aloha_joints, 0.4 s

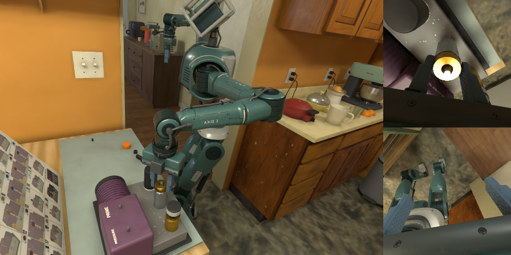R joints 0 123 35 136 -44 86 -125, 252 -244 345, 0 0 -100, 0 -100 0, 110. L joints 82 123 -92 109 91 -81 -126, 180 592 143, 0 0 -100, -93 36 0, 39. Torso joints 463. Base. Camera 157 1067 604, -8 -88 -47, -99 1 13
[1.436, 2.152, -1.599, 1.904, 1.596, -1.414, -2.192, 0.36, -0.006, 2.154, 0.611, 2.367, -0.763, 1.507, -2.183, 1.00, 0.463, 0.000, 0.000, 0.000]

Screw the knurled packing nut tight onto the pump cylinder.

[1.435, 2.151, -1.599, 1.904, 1.596, -1.413, -2.209, 0.48, -0.006, 2.154, 0.611, 2.367, -0.763, 1.507, -2.183, 1.00, 0.463, 0.000, 0.000, 0.000]
